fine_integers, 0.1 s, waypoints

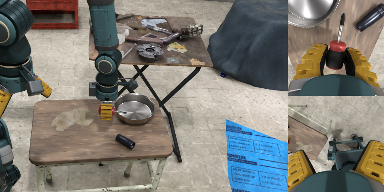R 520 71 830, 0 0 -100, 0 -100 0, 87. L 452 415 573, 0 0 -100, 70 -72 0, 32. Camera 1038 -230 1321, -45 65 -61, 77 63 11
52030,7084,82986,-31413,5,-15,8700,45213,41504,57327,29114,11801,26,3250

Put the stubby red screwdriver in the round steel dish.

52023,7102,82993,-31417,3,-16,8699,45267,49323,57327,29171,11686,21,2639
